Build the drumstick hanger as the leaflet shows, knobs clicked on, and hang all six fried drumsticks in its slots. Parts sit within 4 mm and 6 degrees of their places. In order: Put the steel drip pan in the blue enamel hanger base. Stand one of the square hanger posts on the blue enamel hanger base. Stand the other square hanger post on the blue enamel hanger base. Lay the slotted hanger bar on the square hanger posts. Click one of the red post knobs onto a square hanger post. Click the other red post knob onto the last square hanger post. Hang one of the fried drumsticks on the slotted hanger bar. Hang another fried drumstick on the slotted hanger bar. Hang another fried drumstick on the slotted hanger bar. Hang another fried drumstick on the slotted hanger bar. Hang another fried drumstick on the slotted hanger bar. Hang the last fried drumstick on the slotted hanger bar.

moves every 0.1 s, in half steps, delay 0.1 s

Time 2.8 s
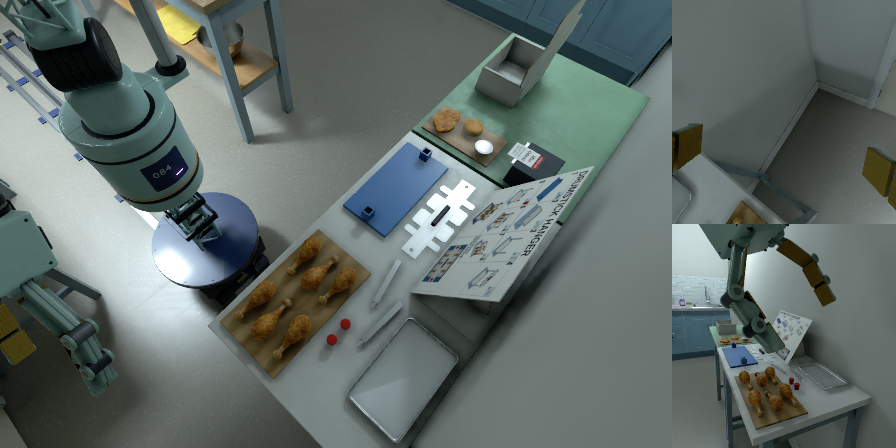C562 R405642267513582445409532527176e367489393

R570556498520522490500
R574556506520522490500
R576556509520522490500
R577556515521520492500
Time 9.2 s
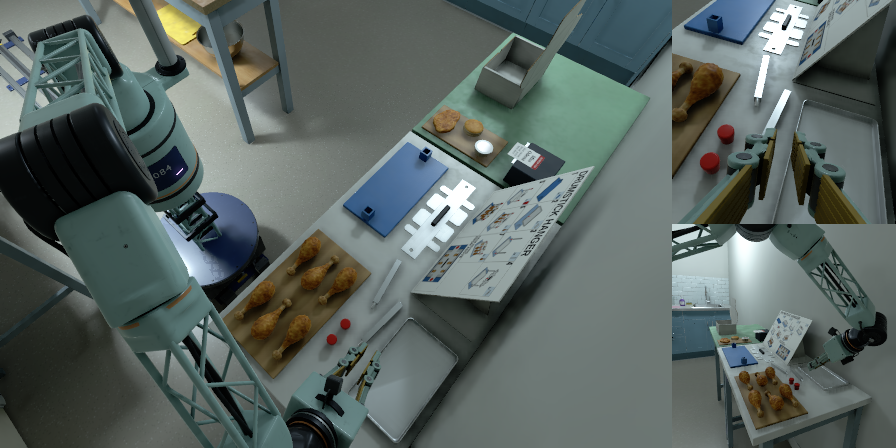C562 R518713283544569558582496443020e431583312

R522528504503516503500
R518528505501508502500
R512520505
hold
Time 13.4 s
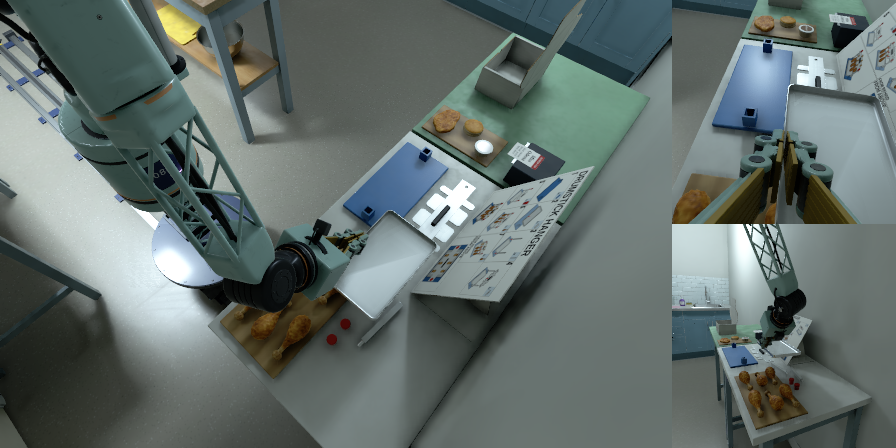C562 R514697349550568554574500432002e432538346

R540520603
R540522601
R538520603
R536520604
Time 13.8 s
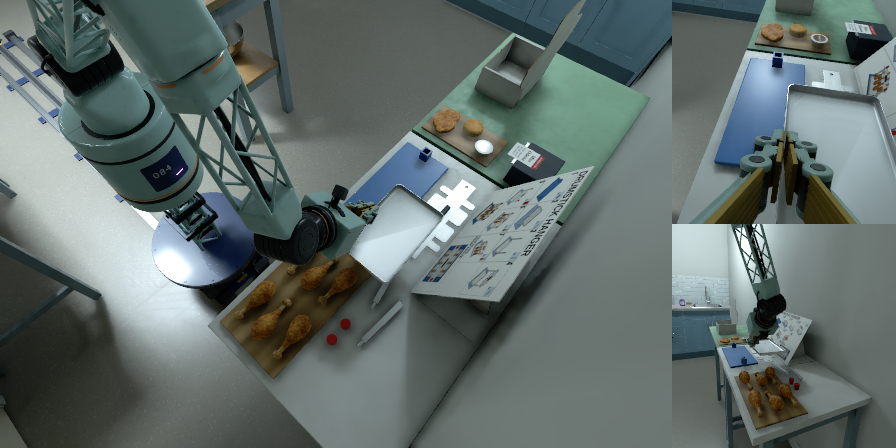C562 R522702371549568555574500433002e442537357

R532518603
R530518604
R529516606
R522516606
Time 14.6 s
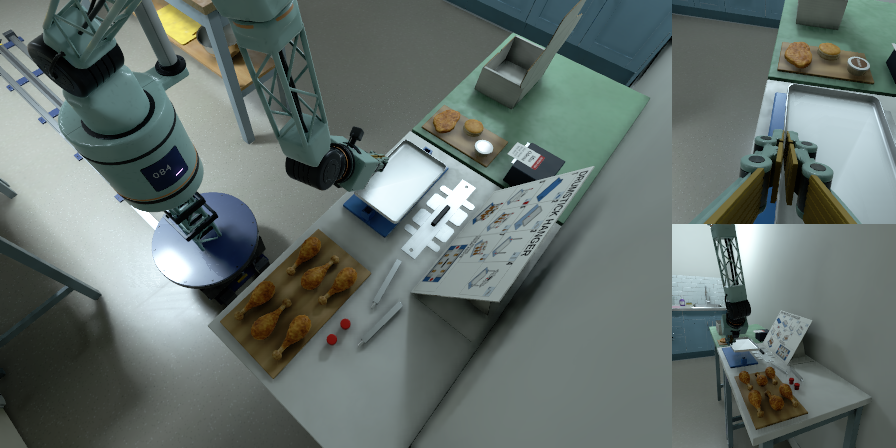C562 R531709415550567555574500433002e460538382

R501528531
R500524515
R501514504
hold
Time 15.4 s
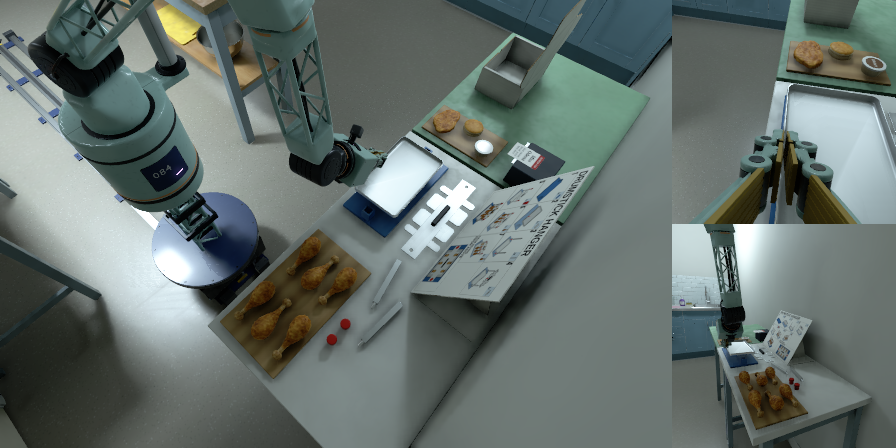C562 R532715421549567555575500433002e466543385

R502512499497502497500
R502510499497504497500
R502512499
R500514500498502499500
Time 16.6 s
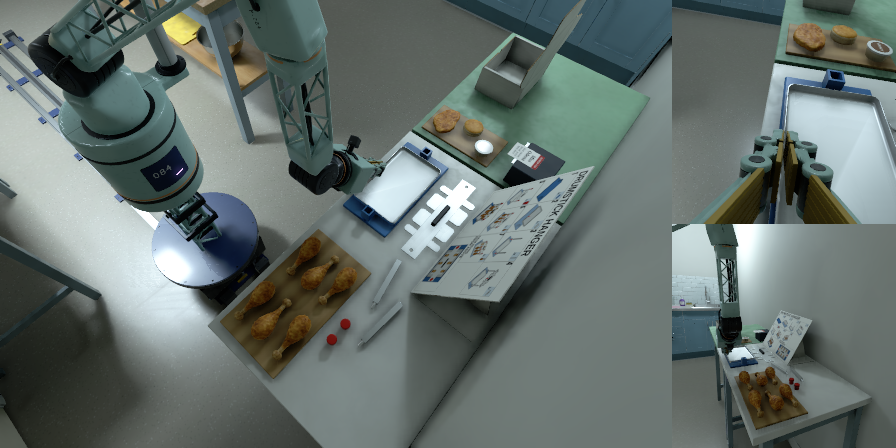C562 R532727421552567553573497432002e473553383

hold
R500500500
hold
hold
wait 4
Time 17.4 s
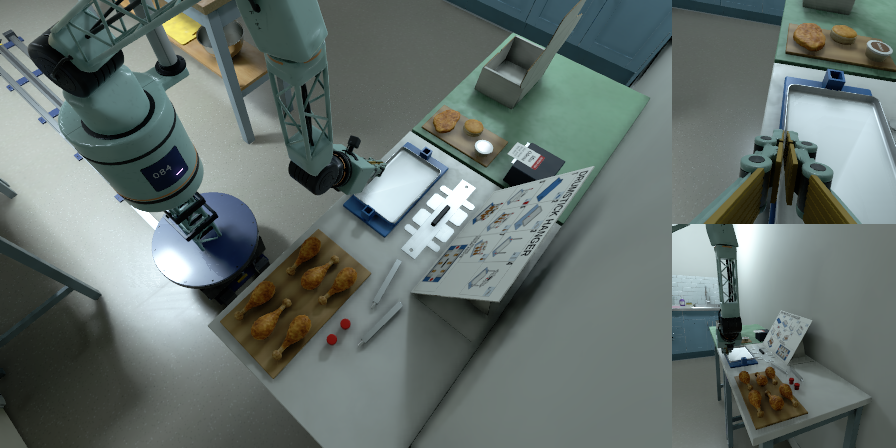C562 R532727421552567553573496432002e474553383

hold
R500500500500500500514
hold
hold
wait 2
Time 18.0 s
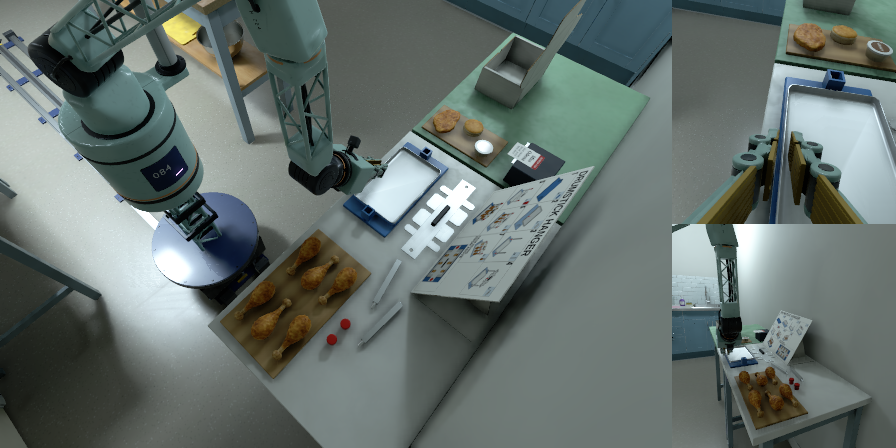C562 R532726421552567553573497432019e473553383

hold
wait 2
R501486496
R499470490
R496454470
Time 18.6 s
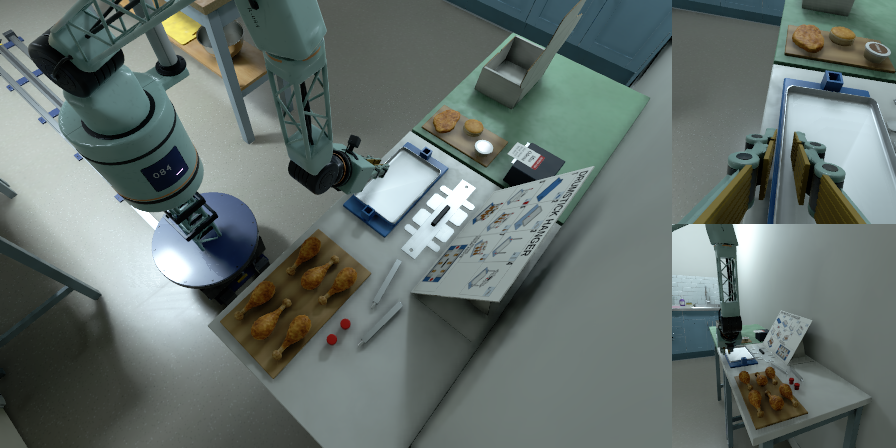C562 R532725420552567553573496432020e473552383

R497448447499498502500
R498452420501494502500
R496466401501492502514
R493482390501492502500
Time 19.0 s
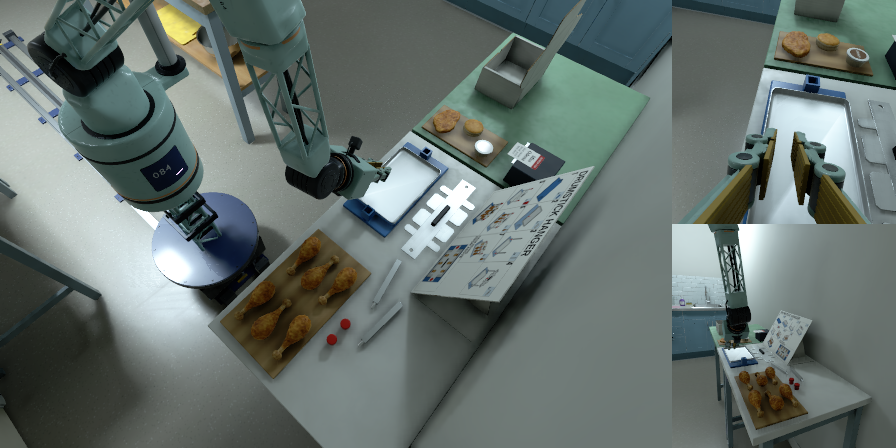C562 R532714407551568553575496434020e464543379

R493488390501492502500
R495494389501492502500
R497498388499494502500
R495500389499494502500
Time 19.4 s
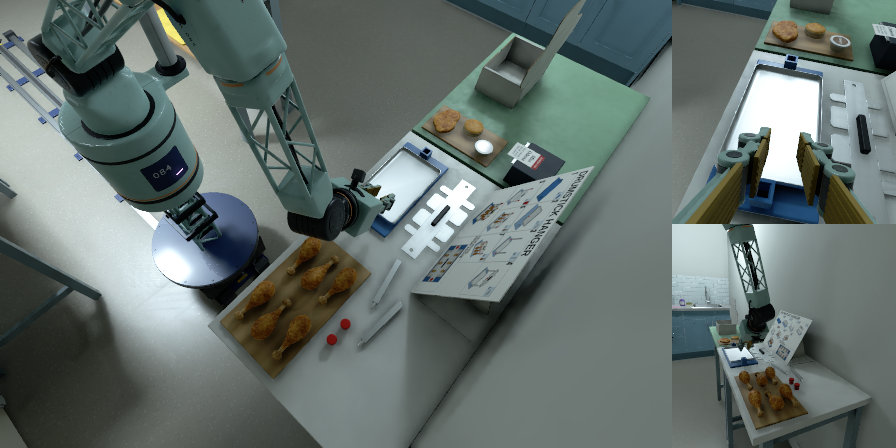C562 R531712383546568557579498439034e456545364

R495502389499494502500
R495504387499494502500
R495504389498494501500
R497504388498494501500
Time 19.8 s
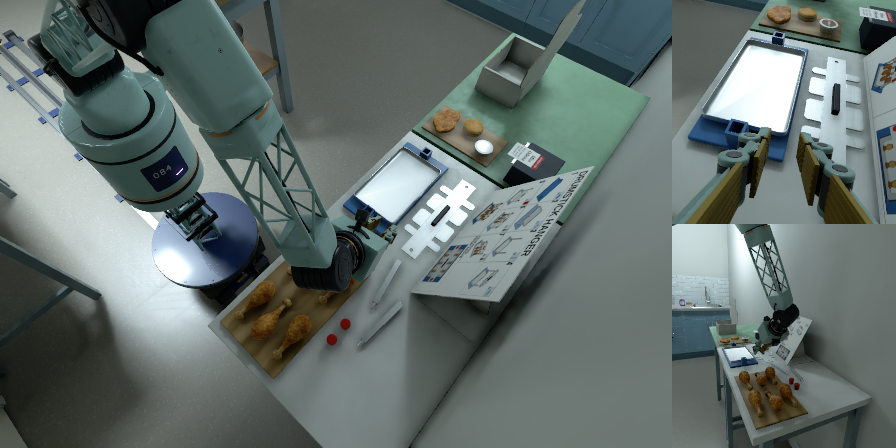C562 R530712359541569559582500443034e451551351

R498504390498496501500
R497504397498496501500
R499508409498496501500
R503520430
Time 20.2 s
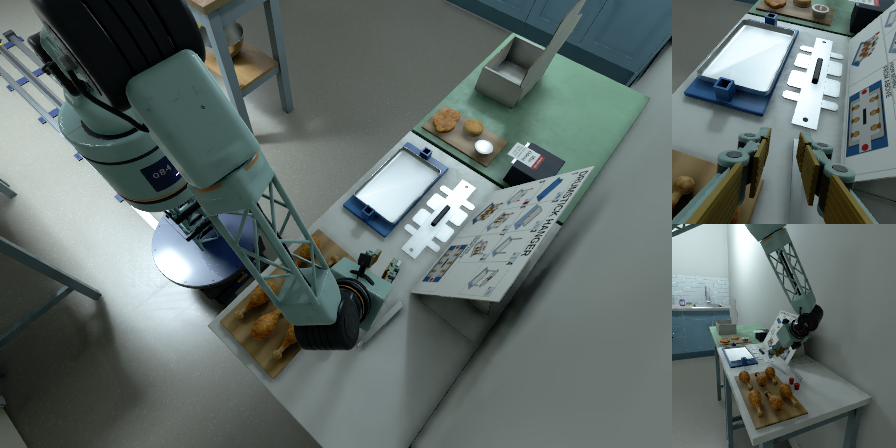C562 R529713336537570561585501447034e448560339

R505530453498500499500
R507530479
R507526496
R506516505
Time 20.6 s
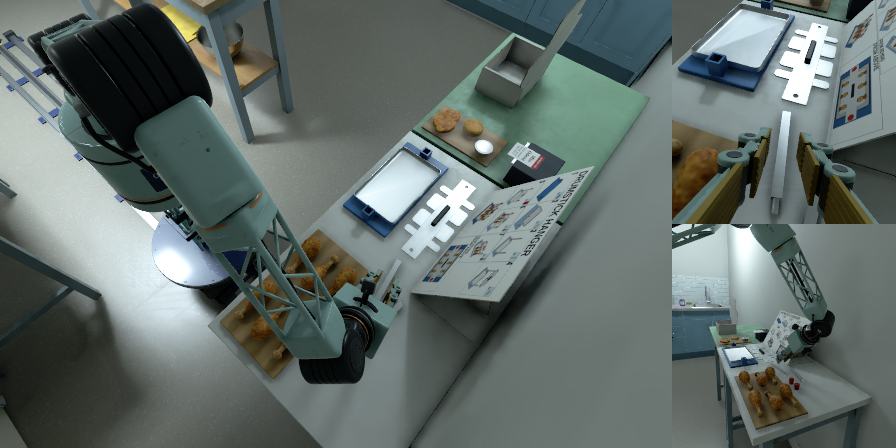C562 R530719327536570561586501448034e448569333

hold
hold
hold
R504512505
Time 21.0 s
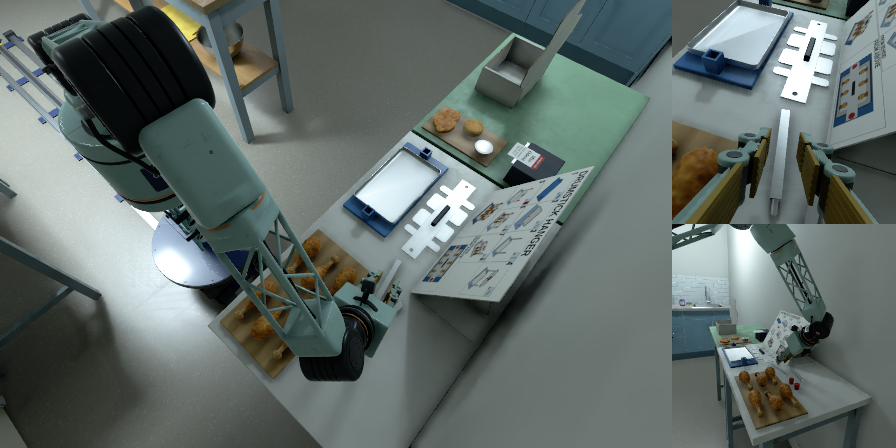C562 R531720328537570560585500448034e448570332

R505526509
R506536513
R506538513
R505532511
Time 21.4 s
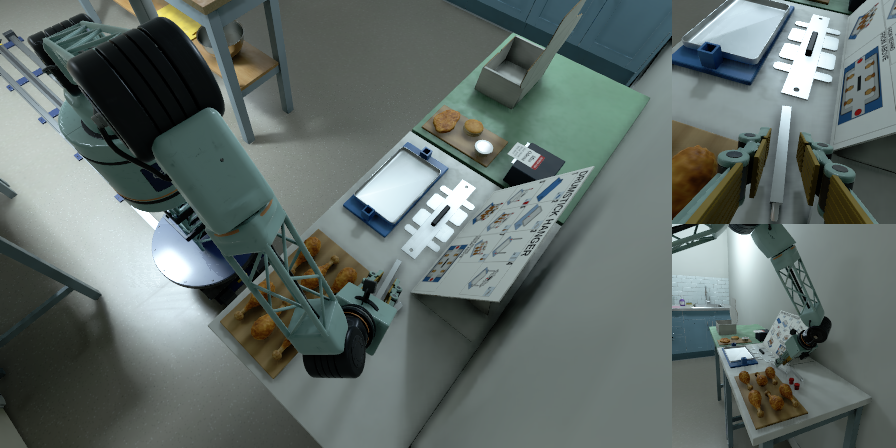C562 R532726330537570561585500448034e450573332

R506524507
R503510503
hold
hold
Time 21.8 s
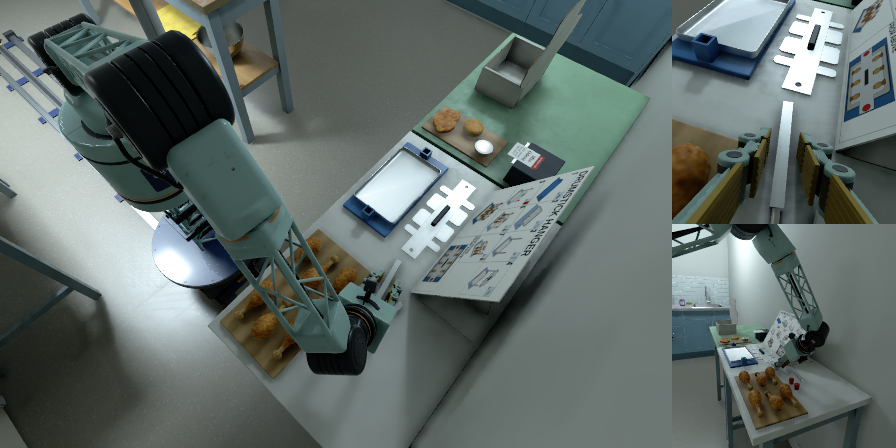C562 R533730331537570561585500448034e452576332

R499500498500500500466
hold
hold
hold
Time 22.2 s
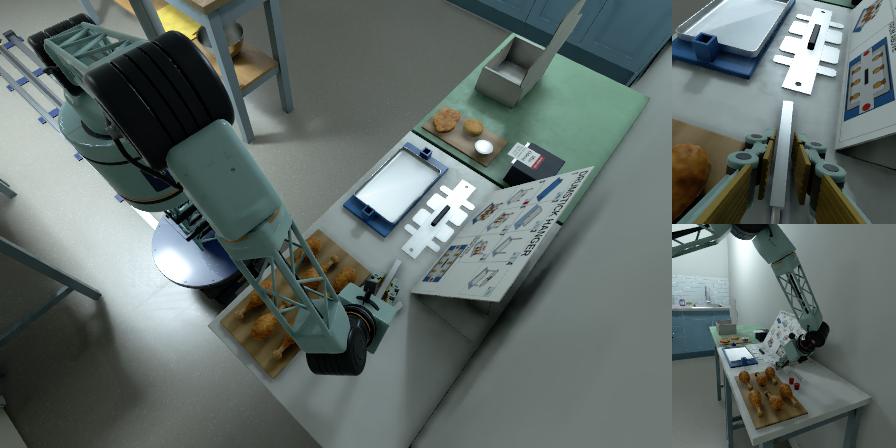C562 R532730331537570561585500448015e452576332

hold
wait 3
R501482502
R499466504
R496450509495496497500
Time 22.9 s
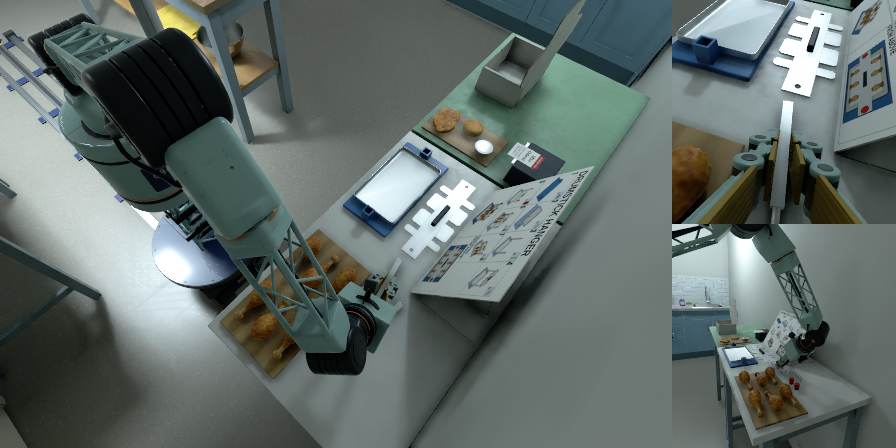C562 R533728331537570561585500448013e452575332

R496448516493488491500
R497456518489480484500
R496470516488476481500
R498480513488474479500
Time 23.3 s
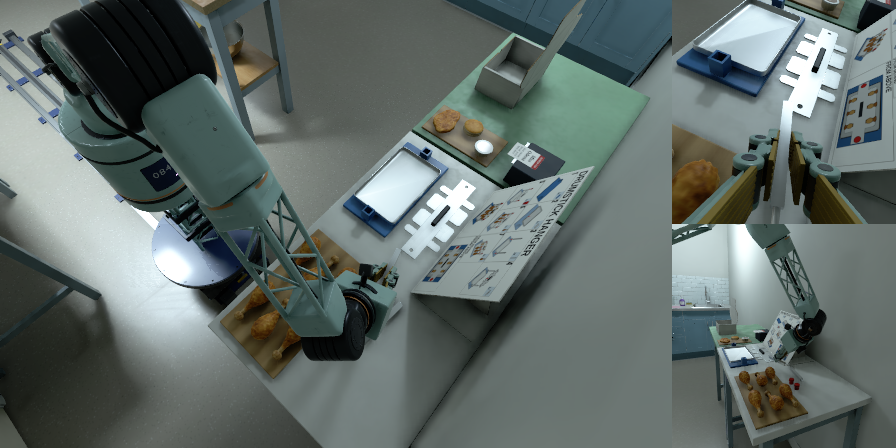C562 R532718334538571559589488457013e450566337

R496482514487472477500
R496482516485472477500
R496482516485474477500
R496484516485474477500
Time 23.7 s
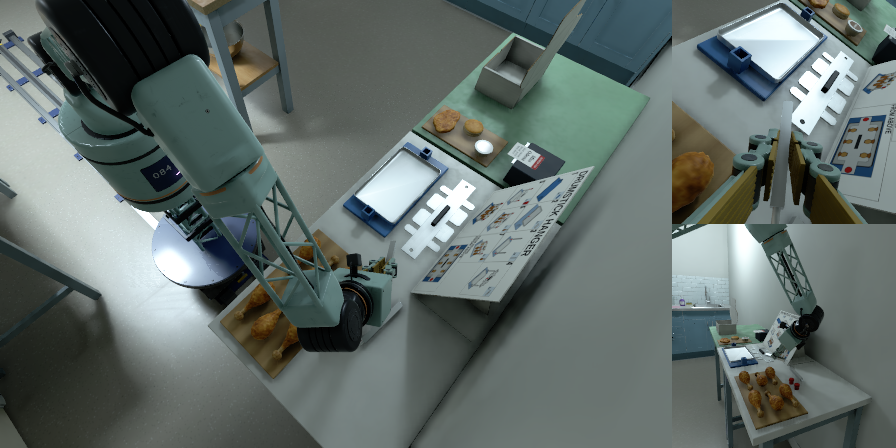C562 R531714337538571559592469477013e448561339

R496486516485474477500
R497486518485474477500
R497484518485474477500
R495486518486474479500
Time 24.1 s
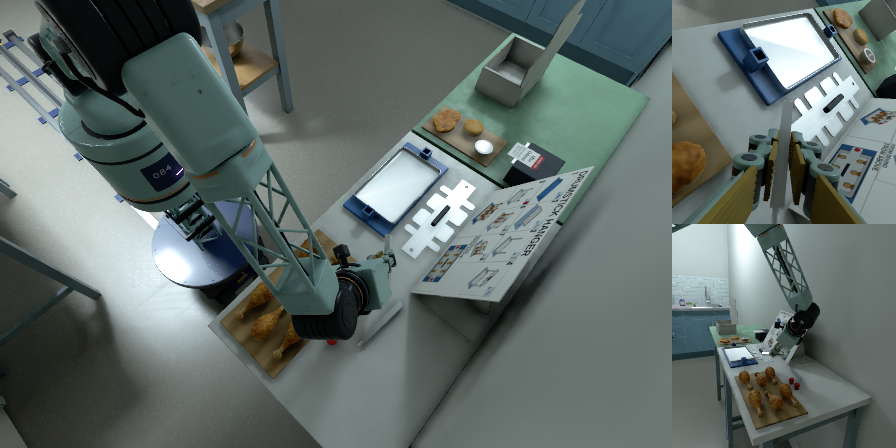C562 R530711341540571558587451499013e447557341

R495488518486472479500
R495488520485474477500
R495486518483474478500
R495488518483474478500
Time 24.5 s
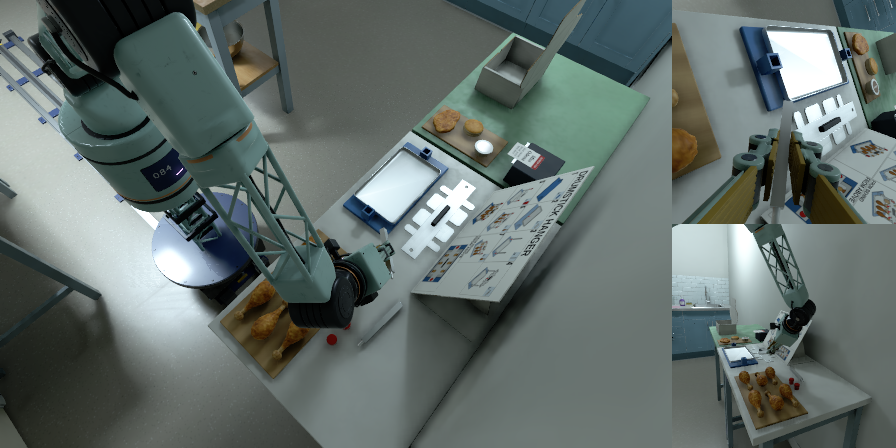C562 R529708345541571558576438522013e446553344

R495490518483474478500
R495490520486474479500
R495488520484474480500
R495490520483474478500
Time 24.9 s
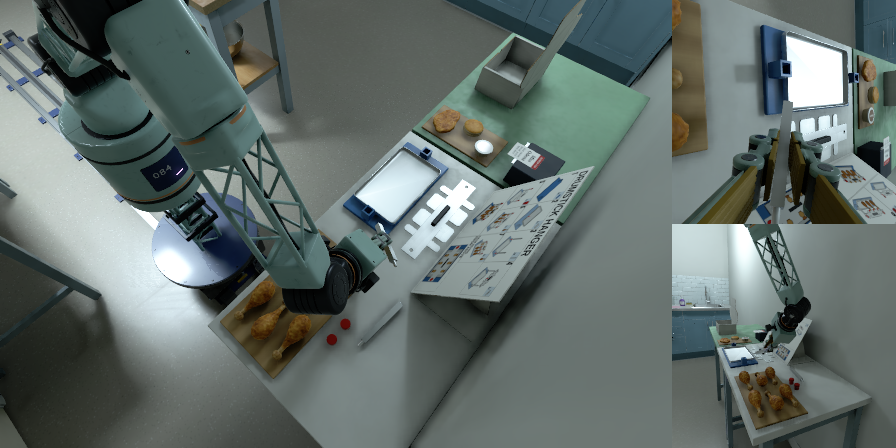C562 R528706349542571557558431543013e445549347

R494492523483472478500
R495492520483474478500
R496490522484474480500
R494490523483474478500
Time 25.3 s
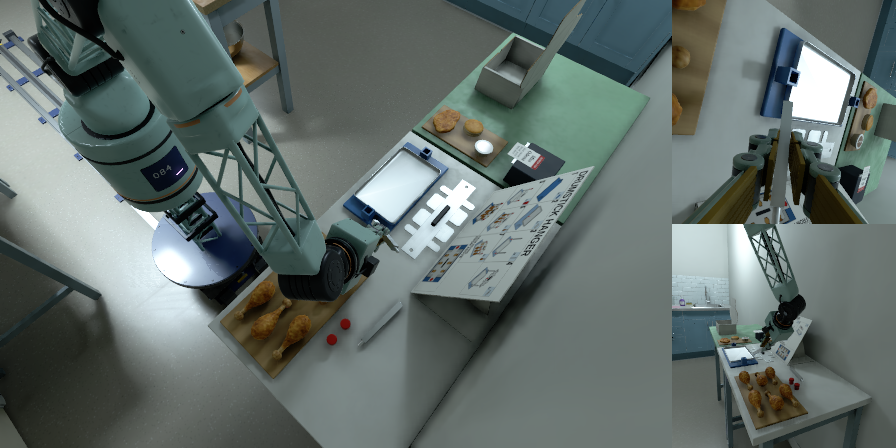C562 R527704353543571556536430562013e444546350

R493492521483474478500
R493492521484474480500
R495492520484474480500
R496494522482472480500
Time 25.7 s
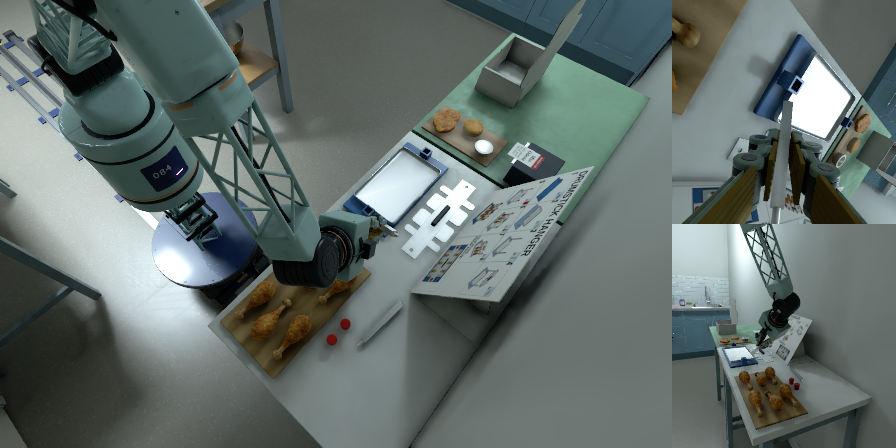C562 R525702358543571556511435575013e444542353

R495492520481474478500
R495492520483474478500
R493492521484474480500
R494494523484474480500
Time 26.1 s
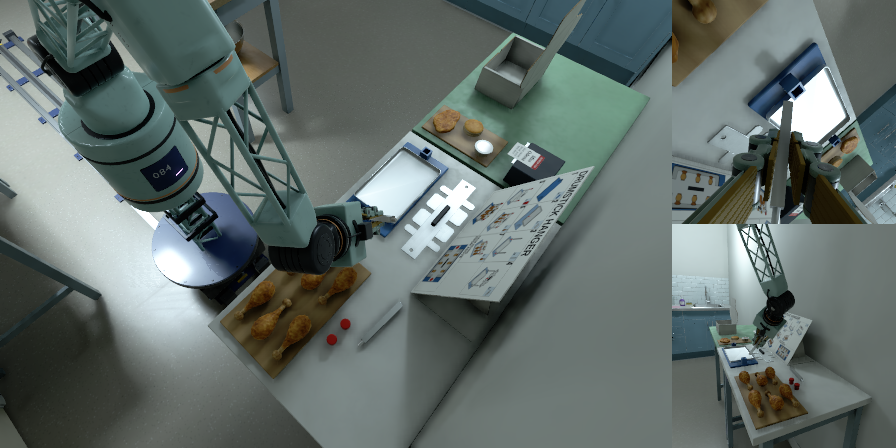C562 R524701362545571555485446583013e443539356

R494494523482474480500
R494494523481474478500
R496494522482474480500
R494496523482474480500
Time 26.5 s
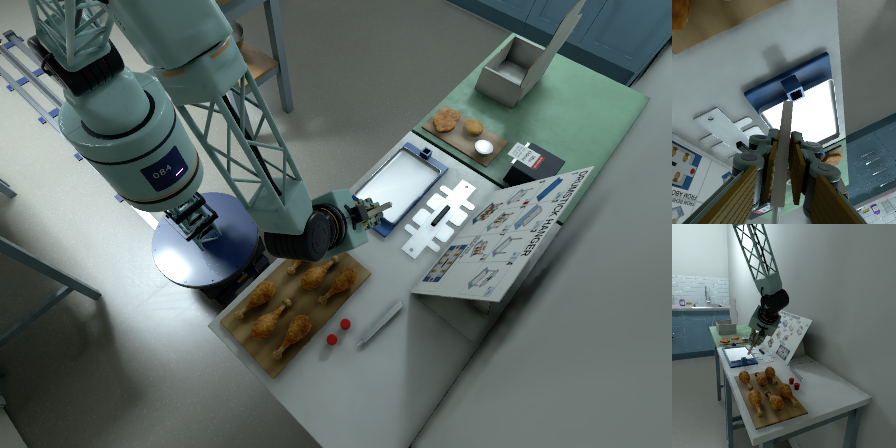C562 R523700367545571554461462584013e442536359

R493496521482472480500
R493496521483472478500
R496496522484474480500
R496498522484476480500
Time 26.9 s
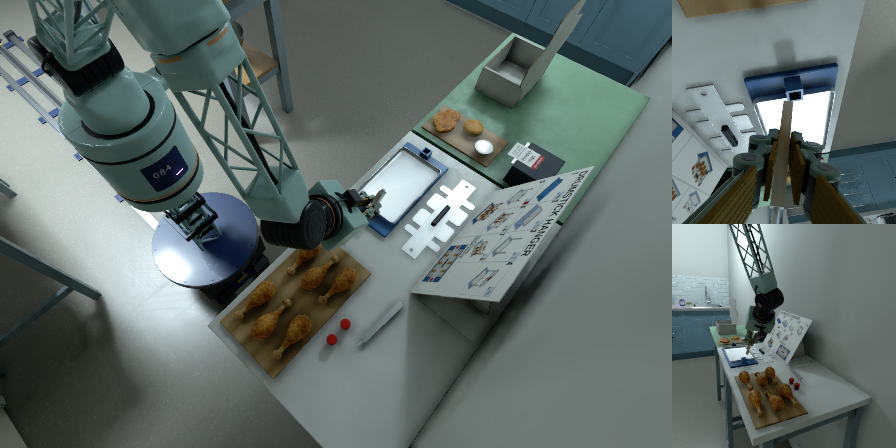C562 R522699372546571553440481577013e442534361

R494500523484478482500
R494504523487482485500
R495508524491486490500
R495514520494492495500
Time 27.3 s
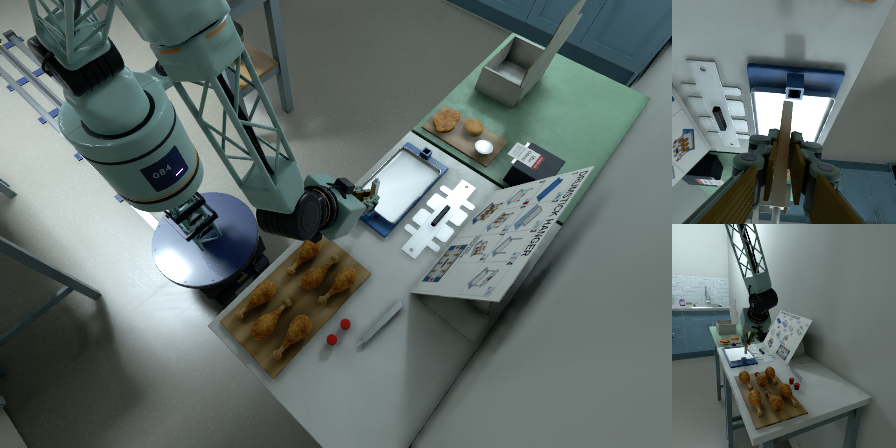C562 R520699377547571553427497569013e442533364

R497518511498496499500
R497512505
hold
hold
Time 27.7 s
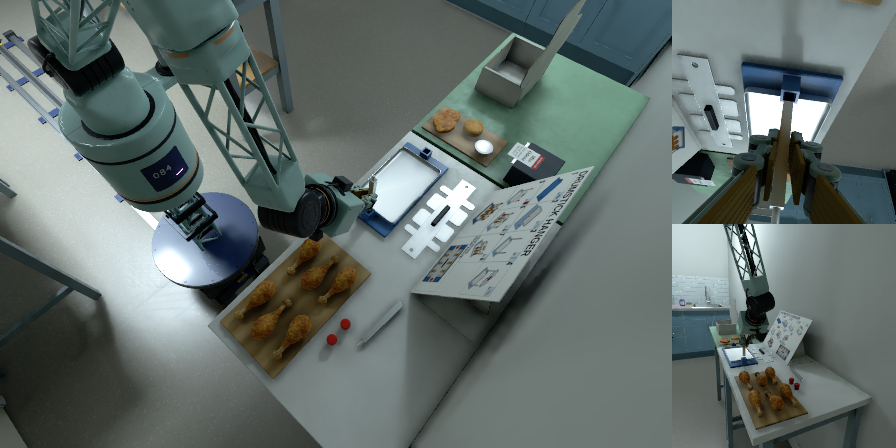C562 R520702379547571553425500566013e444534364

hold
R500502500
R500504500
R498508499
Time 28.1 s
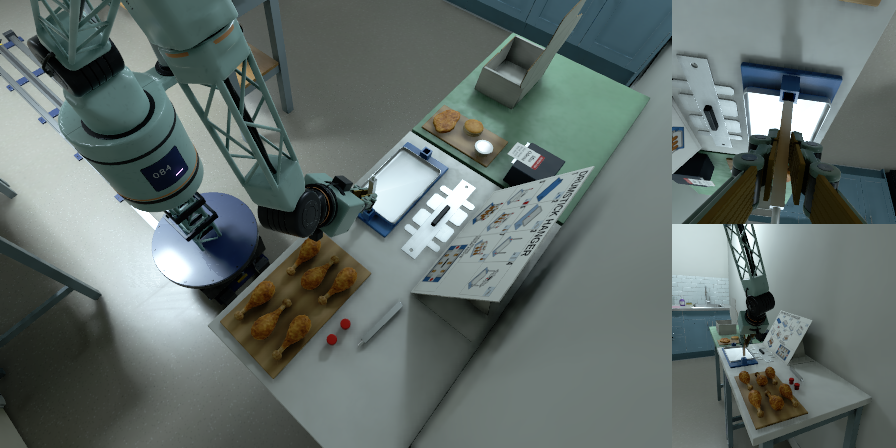C562 R520702379547571553425499566013e444534364

R498512499
R498512501
R500512500
R500512500
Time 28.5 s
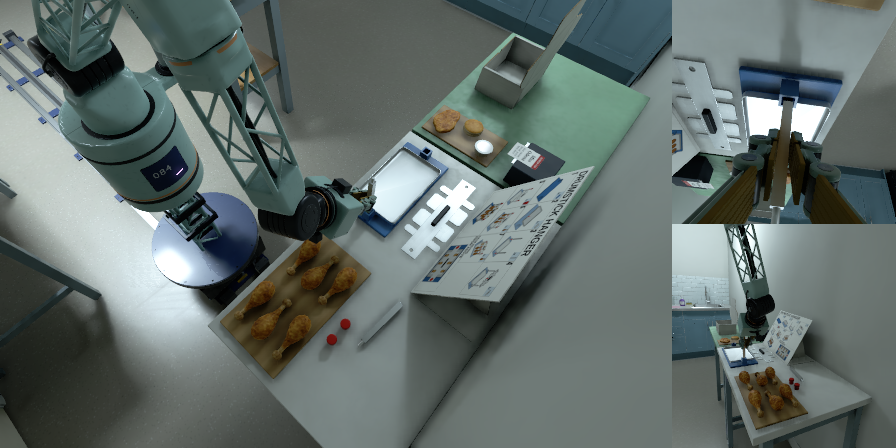C562 R519705379547571553425499566013e445536363

R500512500
R500510500
R500510500
R500510500
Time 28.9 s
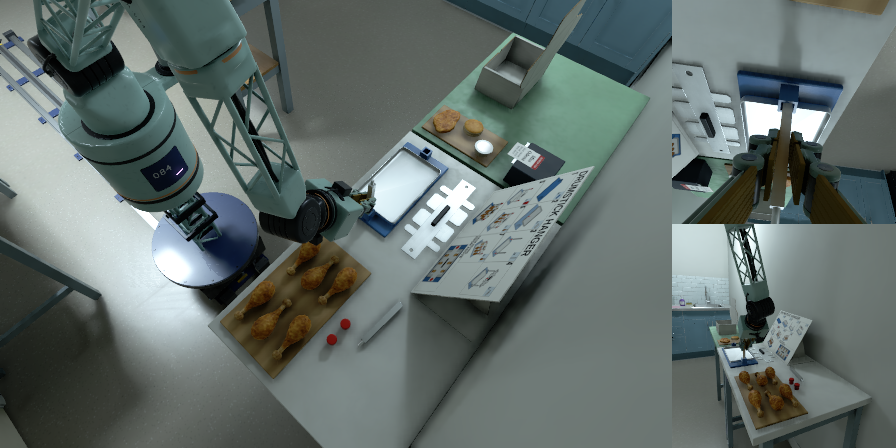C562 R519708379547571553425499566013e447538362

R500512500
R498512501
R500512500
R500510500
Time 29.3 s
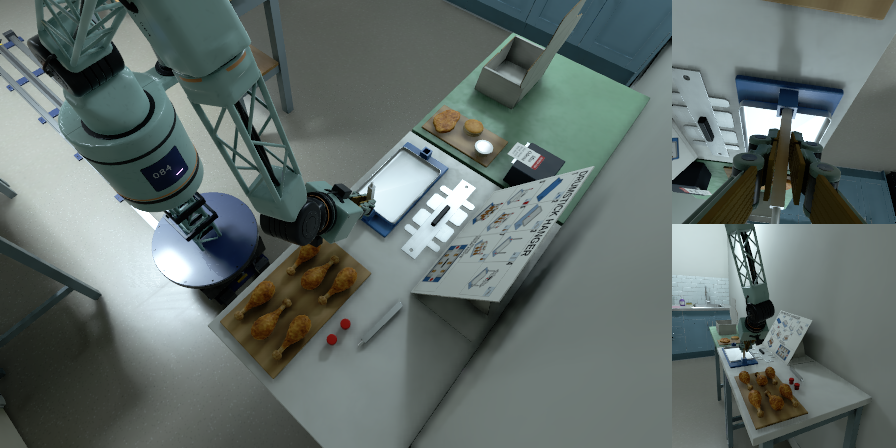C562 R519710379547571553425500566013e447539361

R500510500
R500512500
R500512500
R500510500
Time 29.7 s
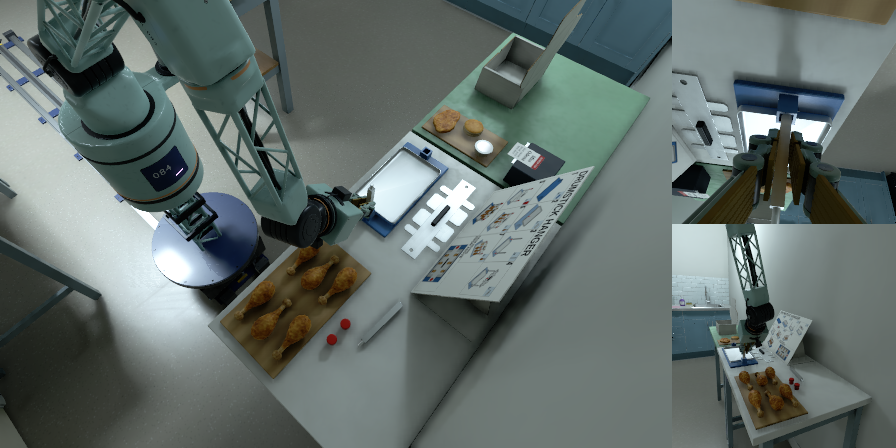C562 R519712379547571553425499566013e449541360

hold
hold
R500502500498500501523
hold
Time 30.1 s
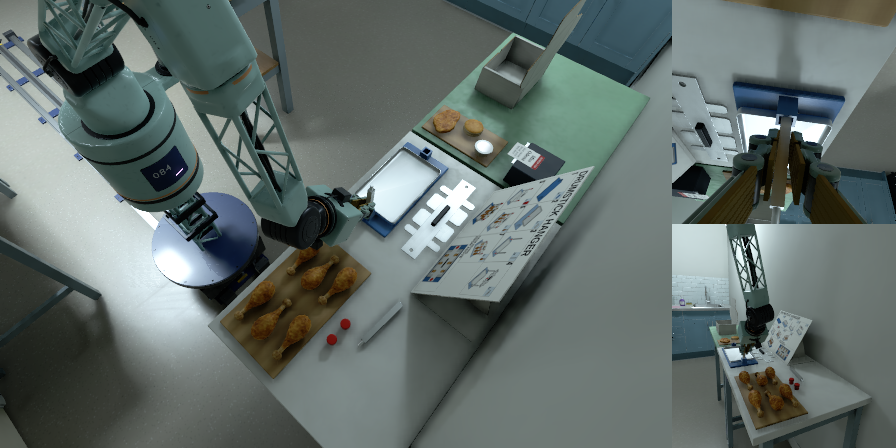C562 R519713379547571553425500567013e449542359

hold
R499502498500500500500
hold
R500500500
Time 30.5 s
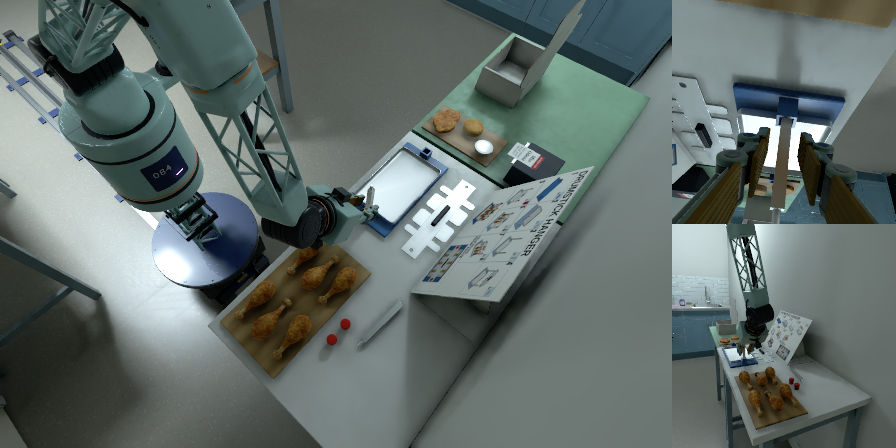C562 R519713379547571553425500567036e449542360

hold
hold
R498498499
R493490491500500500497
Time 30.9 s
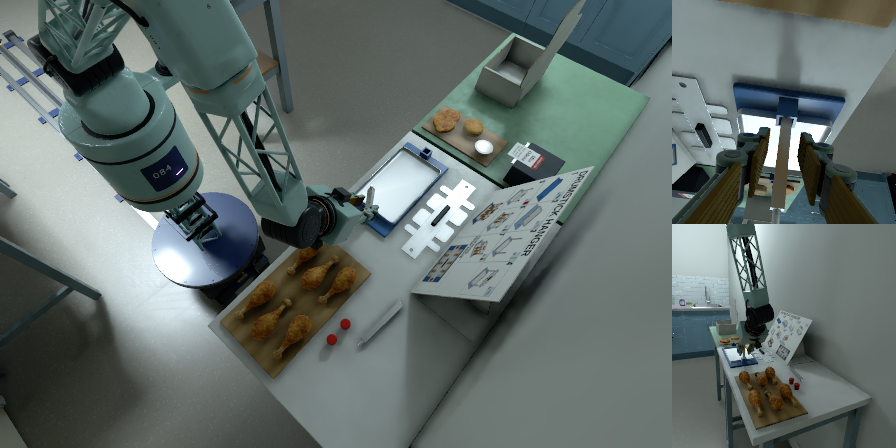C562 R519713379547571553425500567036e449542360

R486478479
R479468462
R476462445
R478466423502502499500
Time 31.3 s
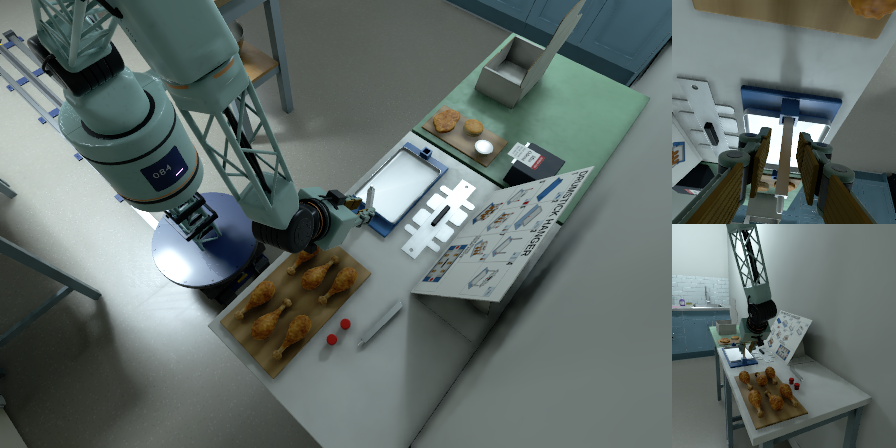C562 R516708373547571552426500567033e445539358

R483472405
R490486395502504499500
R501496394500504500500
R507506394500504500500
